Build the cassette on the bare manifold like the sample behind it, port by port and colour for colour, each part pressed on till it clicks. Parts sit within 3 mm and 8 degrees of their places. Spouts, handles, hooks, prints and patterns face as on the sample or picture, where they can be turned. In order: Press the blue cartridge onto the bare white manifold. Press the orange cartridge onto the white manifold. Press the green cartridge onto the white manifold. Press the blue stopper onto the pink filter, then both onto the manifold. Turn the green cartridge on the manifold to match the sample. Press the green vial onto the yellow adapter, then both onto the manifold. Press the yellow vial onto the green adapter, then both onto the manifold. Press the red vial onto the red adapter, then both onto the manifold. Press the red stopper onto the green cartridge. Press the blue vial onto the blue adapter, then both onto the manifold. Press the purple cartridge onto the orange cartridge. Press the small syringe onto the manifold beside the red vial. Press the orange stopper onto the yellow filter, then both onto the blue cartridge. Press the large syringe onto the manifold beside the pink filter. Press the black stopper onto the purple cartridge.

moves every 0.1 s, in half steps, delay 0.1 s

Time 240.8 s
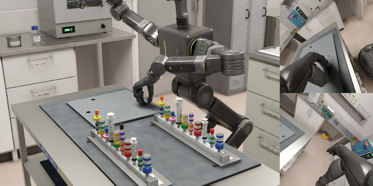C519 R432564804500600500413500450096t515488623i521606624m504606625r487607622l472604602e467579858 L500659675500600500576500435021t515473624i524436625m506439625r490460566l478460559e589602629

Lt500496500i500504500m500505500
Lt500496500i500504500m500505500
Lt500496500i500504500m500505500
Lt500496500i500505500m500505500
Lt500501500i500505500m500500499
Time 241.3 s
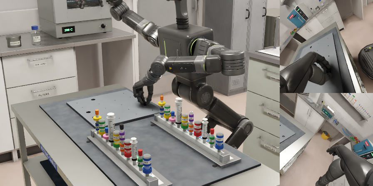C519 R432564804500600500413500450096t515488623i521606624m504606625r487607622l472604602e467579858 L500659675500600500576500435009t515468624i524442625m507445626r490460566l478460559e589602629

Li500505500m500499499
Li500505500
Lt500496499i499501499m500502499
L500496500t500490498i499503499m499505499r500500498l501500499
L500486500r500500497l501500497
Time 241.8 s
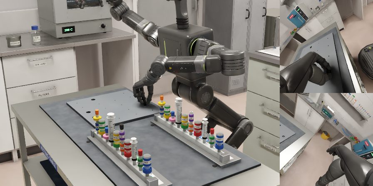C519 R432564804500600500413500450096t515488623i521606624m504606625r487607622l472604602e467579858 L500659675500600500576500435008t515469624i524446625m507445625r490460566l478460559e589602629

L503474496500496500500t501490497i499505498m499505498
L510462484500490500500t501489497i498506497m500506497r500500497l500500498
L517454467500484500500m500507496r500500497l500500498
L525446444501476502500m500506497l500500498
L534440426501470502500t500489497r500500497l501499498
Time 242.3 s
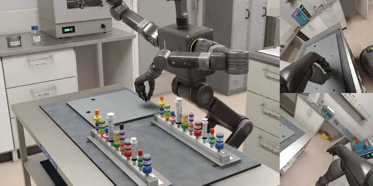C519 R432564804500600500413500450096t515488623i521606624m504606625r487607622l472604602e467579858 L503649668499600500583500444005t516466624i523446625m506446625r490460561l479460555e596602630

L539440417500466500500l500499498
L540442412500466500500t500487496i499506498m500507497r500499497l500499498
L539446410498468501500t500485495i499507497m499508496l500500498
L539448410500468500500t500484494i498508496m499509495l500499498
L539450410500466500500i498508497r499499499
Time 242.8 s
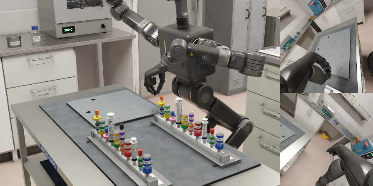C519 R432564804500600500413500450096t515488623i521606624m504606625r487607622l472604602e467579858 L512636649498600500595502467005t515466624i524447625m506446625r491459557l479459552e609606634

L540452407500466500500t501483494i498509497m500510495
L540454407498468501500r499499499
L540456407498468501500
L541458405498466501500t500486495i498507497m499509495r500498499
L541462405500466500500t499488497i499506498m499508496
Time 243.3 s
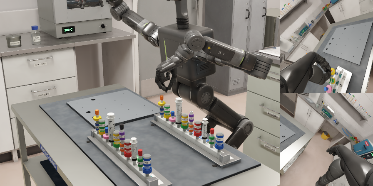C519 R432564804500600500413500450096t515488623i521606624m504606625r487607622l472604602e467579858 L523624625497600500600503497005t515466624i524447625m507446625r490458556l478458551e617609637

L543466404500466500500t500486496i498507497m499509495
L543468404498468501500t500484495m499510495
L544474401498468501500t500486495m499509495
L542482402498468501500t500488496i499506498m500508496
L541498405498466501500t500486495m500509495
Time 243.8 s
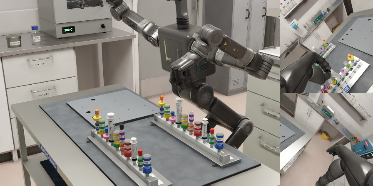C519 R432564803500600500413500450096t515488623i521606624m504606625r487607622l472604602e467579858 L536616597496600499596504529005t515466624i523447625m506446625r490457556l478458551e617608637

L538514411498468501500t500484495i499507497m500510495
L529532434500474500500t500483494i498508497
L518542457500480500500i498507497
L509538482498486501500
L502524495t499489497i499504498m499508496e510512506
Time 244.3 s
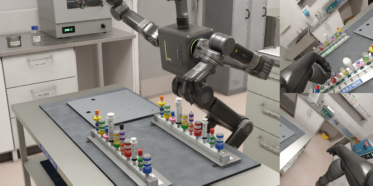C519 R432564803500600500413500450096t515488623i521606624m504606625r487607622l472604602e467579858 L542624582496600499587504549004t515466624i524447625m507446625r490457556l478458551e619610638

L498512501e504508503
Le500504500
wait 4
L499498503
hold
hold
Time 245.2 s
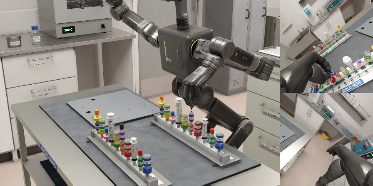C519 R432564803500600500413500450096t515488623i521606624m504606625r487607622l472604602e467579857 L542626582496600498587505549005t515466624i524447625m506446625r490457556l478458551e620611639

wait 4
L496500502501500497500
L496504502503500496500
L496508502t500488496i499504499m499509495
L498508501
L500510500
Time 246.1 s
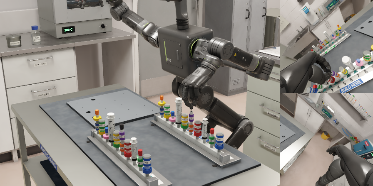C519 R432564803500600500413500450096t515488623i521606624m504606625r487607622l472604602e467579857 L542627582497600499587503549005t515466624i524447625m505446625r490457556l478458551e619610638

L501510502
L501506502
hold
L498498501
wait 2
L502512499502500499500
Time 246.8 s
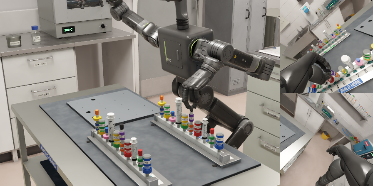C519 R432564803500600500413500450096t515488623i521606624m504606625r487607622l472604602e467579857 L542629582497600499587503549004t515466624i524447625m505446625r490457556l478458551e620611639

L504526498503500496500
L505530497503498496500
L504534495t499487496i498505498m500509495
L504534494t502484495i498507497m501507497
L504532494t502482494i498507497m501507497
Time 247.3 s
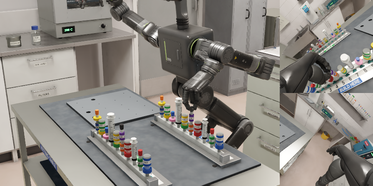C519 R432564805500600500413500450096t515488623i521606624m504606625r487607622l472604602e467579857 L542631582497600499587503550003t515465624i524447625m505447623r490457556l478458551e620611639

hold
hold
hold
L504536495504500494500
L506538495
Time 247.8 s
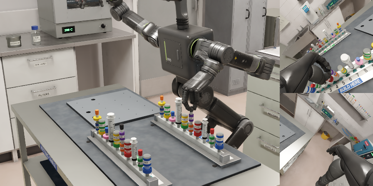C519 R432564804500600500413500450096t515488623i521606624m504606625r487607622l472604602e467579857 L542631582497600499587503550003t516465623i524447625m506447624r490457556l478458551e620611639

L506538495
hold
hold
L503526496502500499500
L500514500500500500500
L498504501500500500500
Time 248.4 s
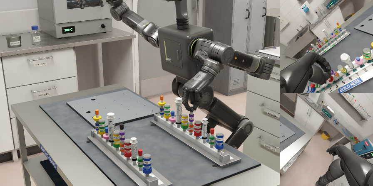C519 R432564804500600500413500450096t515488623i521606624m504606625r487607622l472604602e467579857 L542631582497600499587503550003t516465623i524447625m506447624r490457556l478458551e620611639

L496494502
L498494501
L498496501
Lt500489497i498506498m499507497
hold
Lm499508497
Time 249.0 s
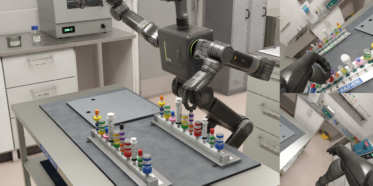C519 R432563803500600500413500450096t515488623i521606624m504606625r487607622l472604602e467579857 L542630582497600499587503550004t516465624i524446626m506446625r490457556l478458551e620611639

hold
L498496501
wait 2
Lt500494498i499503499m500504498
L499498503t500499500i501500500m500501500
Lt500501500i500499500m500499500
Lt500502500i500498500m500498500
Lt500502500i499498500m500498500
L500498500t500503500i500497500m500497500
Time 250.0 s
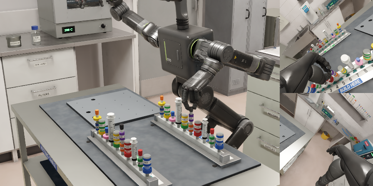C519 R432564803500600500413500450096t515488623i521606624m504606625r487607622l472604602e467579857 L542630582497600499587503550009t516467624i525444626m506444626r490457556l478458551e620611639

L498488501t500508500i500488500m500489499r500502503l500502502
L501476502t499513500i500484499m500481499r500501503l501503503
L511466508t499510500i499486499m500486499r500502506l501502505
L523462515t500504500i499494500m500494500r500501503
L545460526
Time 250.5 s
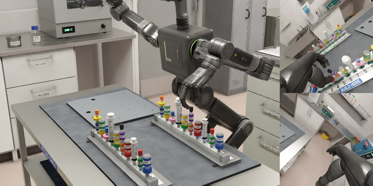C519 R432564803500600500413500450096t515488623i521606624m504606625r487607622l472604602e467579857 L543625583497600499587503550038t515479624i524427625m506426625r490459561l479461555e620611639

L561462536r500500502l500500502
L564470537
L555480533r500500502l500500502
L539490523r500500502l500500502e521516514
L522498513r500500502e513514512
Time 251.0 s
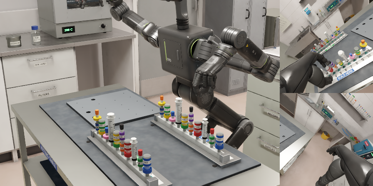C519 R432564804500600500413500450096t515488623i521606624m504606625r487607622l472604602e467579857 L557618591497600499587503550037t515479624i523427626m506427625r490459564l478461558e628615644

L507502505e505508504
Lr500501501e501502502
Lr500501501
hold
hold
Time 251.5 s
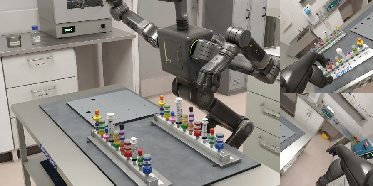C519 R432564803500600500413500450096t515488623i521606624m504606625r487607622l472604602e467579857 L559618592497600499587503550037t515479624i523427626m506427625r490460566l478461559e629615645

hold
hold
hold
hold
hold
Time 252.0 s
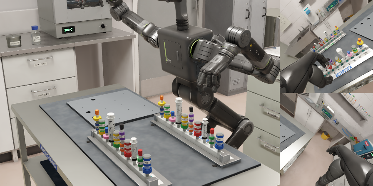C519 R432564803500600500413500450096t515488623i521606624m504606625r487607622l472604602e467579857 L559618592497600499587503550037t515479624i523427626m506427625r490460566l478461559e629615645

done
